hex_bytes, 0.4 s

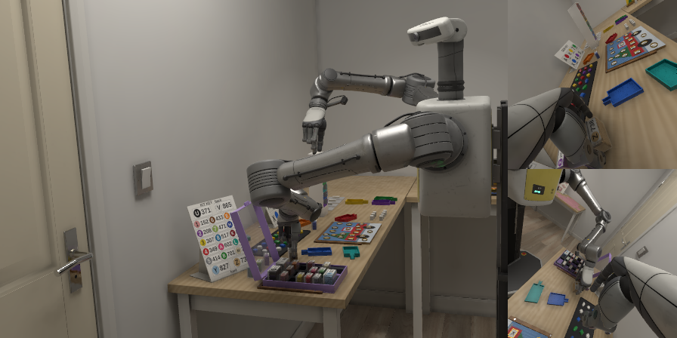R 207 263 2014, -1 100 0, -45 -1 -89, 24, tips 14 23 134, 16 79 136, 7 47 80, -11 43 71. L 95 569 1835, 0 100 0, 10 0 -99, 45, tips 12 -9 134, 16 -93 136, 7 -47 80, -11 -44 71. Base. Camera 609, -1 16 99, 100 6 0

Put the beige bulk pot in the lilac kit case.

800800800800800800C2D8008008008008008008008008008008008007FF8008017FD8017F3AFA80C78680180D87B7F68008007EF8008007E5800800800
